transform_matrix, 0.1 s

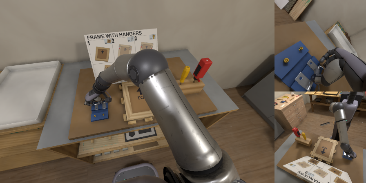R 486 146 47, -1 0 -100, 1 100 0, 12, tips 14 22 90, 14 57 91, 6 37 63, -8 34 56. Base. Head -12 52. Camera 125 -16 577, 60 -13 -79, -21 -98 0
matrix: -1.000 0.011 -0.008 0.486 0.011 1.000 0.004 0.146 0.008 0.004 -1.000 0.047; gripper: 0.012; thumb: 0.014 0.022 0.090; index: 0.014 0.057 0.091; middle: 0.006 0.037 0.063; ring: -0.008 0.034 0.056
base: 0.000 0.000 0.000
head: -0.208 0.906

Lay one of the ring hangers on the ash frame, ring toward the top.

matrix: -1.000 0.011 -0.008 0.486 0.011 1.000 0.004 0.145 0.008 0.004 -1.000 0.039; gripper: 0.013; thumb: 0.014 0.021 0.090; ring: -0.008 0.034 0.055
